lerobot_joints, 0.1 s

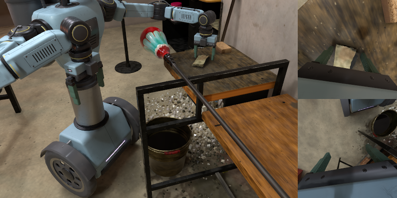R joints 89 64 -69 128 -78 105 -114, 330 -268 800, 0 0 -100, 0 100 0, 110. L joints 62 63 -62 79 78 -91 -74, 471 475 637, 0 -1 -100, 100 5 0, 85. Torso joints 17. Camera 872 -758 1230, -44 70 -56, 86 50 -6
{"right_j1.pos": 88.8, "right_j2.pos": 63.8, "right_j3.pos": -69.5, "right_j4.pos": 128.2, "right_j5.pos": -78.1, "right_j6.pos": 105.5, "right_j7.pos": -114.2, "right_grip.pos": 100, "left_j1.pos": 61.9, "left_j2.pos": 63.2, "left_j3.pos": -61.5, "left_j4.pos": 79.3, "left_j5.pos": 77.7, "left_j6.pos": -90.7, "left_j7.pos": -74.4, "left_grip.pos": 77, "t1.pos": 17.2}

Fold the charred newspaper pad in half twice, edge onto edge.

{"right_j1.pos": 88.8, "right_j2.pos": 63.8, "right_j3.pos": -69.5, "right_j4.pos": 128.2, "right_j5.pos": -78.2, "right_j6.pos": 105.5, "right_j7.pos": -114.2, "right_grip.pos": 100, "left_j1.pos": 61.8, "left_j2.pos": 63.2, "left_j3.pos": -61.5, "left_j4.pos": 79.3, "left_j5.pos": 77.7, "left_j6.pos": -90.6, "left_j7.pos": -74.4, "left_grip.pos": 69, "t1.pos": 17.2}
